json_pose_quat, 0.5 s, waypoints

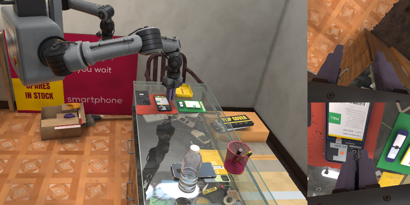R 586 -271 1021, 0 0 -100, 100 -7 0, 9. L 472 251 1061, 0 0 -100, 100 0 0, 50. Base. Camera -260 -1246 1723, 52 69 -50, 82 -56 9
{"right": {"position": [0.586, -0.271, 1.021], "rotation": [0.001, 0.731, 0.682, 0.000], "gripper": 0.009}, "left": {"position": [0.472, 0.251, 1.061], "rotation": [0.001, -0.706, -0.708, -0.001], "gripper": 0.050}, "base": [0.000, 0.000, 0.000]}

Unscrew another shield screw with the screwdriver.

{"right": {"position": [0.587, -0.271, 1.024], "rotation": [0.001, 0.967, 0.255, -0.001], "gripper": 0.000}}
